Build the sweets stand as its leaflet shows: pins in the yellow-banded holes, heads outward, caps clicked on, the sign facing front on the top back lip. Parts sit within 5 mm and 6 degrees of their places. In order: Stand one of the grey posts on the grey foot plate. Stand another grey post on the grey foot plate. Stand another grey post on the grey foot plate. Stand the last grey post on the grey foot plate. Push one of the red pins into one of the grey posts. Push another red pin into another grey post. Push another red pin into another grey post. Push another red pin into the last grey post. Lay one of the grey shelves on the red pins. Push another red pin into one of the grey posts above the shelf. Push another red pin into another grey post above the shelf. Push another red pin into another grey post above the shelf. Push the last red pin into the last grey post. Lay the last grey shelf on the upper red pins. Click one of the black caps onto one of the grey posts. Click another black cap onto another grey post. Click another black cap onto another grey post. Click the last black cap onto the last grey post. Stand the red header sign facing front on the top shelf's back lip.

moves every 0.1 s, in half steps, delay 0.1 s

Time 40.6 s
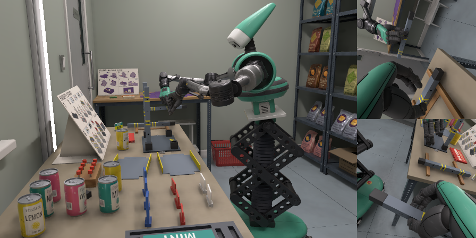C511 R487583756530595496487500401015t515533624i524562625m506562625r490543556l478542551e554545784 L487578675453588506500506400027t515474624i524432625m506432625r490460566l479461559e543539570

Rt503520493m500488494 L465506527500492448500
L454508525500492448500
L447508523502492447500
L445508522500492448500
L445510522500492451500
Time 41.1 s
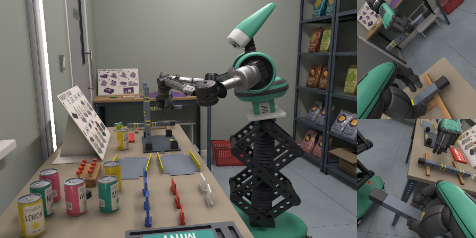C511 R487583756530595496487500401014t516532624i524562625m507562625r490543556l478542551e554545784 L478581682499600504509504401027t515474624i524432625m506432625r490460566l479461559e529541586

L448510520500494456500
L459508515500494466500
L473506510501496477500
L485504503500496490500
L494500499500498497500
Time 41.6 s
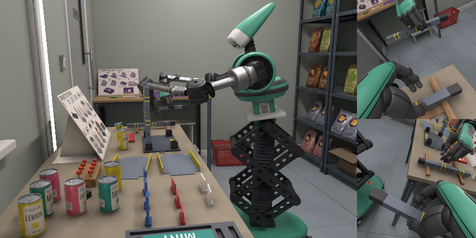C511 R487583756530595496487500401014t516532624i524562625m507562625r490543556l478542551e554545784 L469583686530595505514500401027t515474624i524432625m506432625r490460566l479461559e520541607

hold
hold
L499524498
L500546497
L500552497
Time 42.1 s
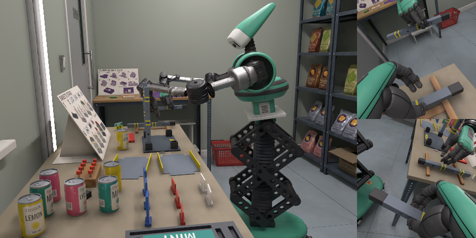C511 R487583756530595496487500401014t516532624i524562625m507562625r490543556l478542551e554545784 L469586686531595505515500401027t515474624i524432625m506432625r490460566l479461559e520542608

L500542497t500498500i500502500m500503500
L500532500t500496500i500504500m500505500e501506502
L500522500i500504500m500505500
L500512500498500501500t500496500i500504500m500505500
L502504499t500497500i500504500m500505500
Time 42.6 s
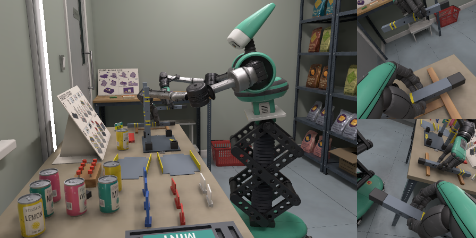C511 R487583756530595496487500401014t516532624i524562625m507562625r490543556l478542551e554545784 L469595686531595505515500401019t515471624i524436625m506436625r490460566l479461559e521545609

L502500499t500501500i500504500m500501500
Lt500501500i501500500m500501499
Lt501491498i500502499m500505498r500500499l500500499
Lt502483495i499506498m500508497r500500497l500500497
R500496497500500503500 L500496500t502478493i498509497m499510496
R496490488502500513500 L500478500i498509497r500500497l501500497
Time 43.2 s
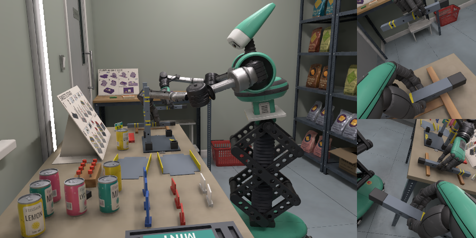C511 R487583756530595496487500401014t516532624i524562625m507562625r490543556l478542551e554545784 L469595686530595504515500401016t515469624i524438625m507439625r490460565l479461558e521546609

R493482476503500525500 L500456500i498510497m499511496r500500497
R489472464503500535500 L502428496500500507500m500511495r500500497l501499498
R487468460505500541500 L501408492500502514500r500500497l500500498
R487468458504500544500 L498398484501504529500
R486468456504500544500 L497400478500506542500r500499497l500500498e509458444
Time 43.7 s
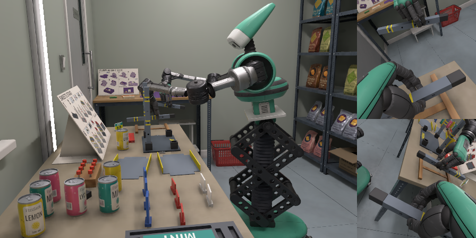C511 R484578749508600499488500401014t516532624i524562625m507562625r490543556l478542551e559546788 L468582685526597504514500401014t515469624i523439625m507439626r490460560l479460554e521541605

R486470456504500544500 L496402473499506550500e515456438
R486470456504500544500 L497402472500508552500e518460443
R487472458504500544500 L497406472500508549500i499509497r499499498l500499499e520468449
R485472459504500544500 L496404473500506549500
R485474459504500544500 L496408473499506550500
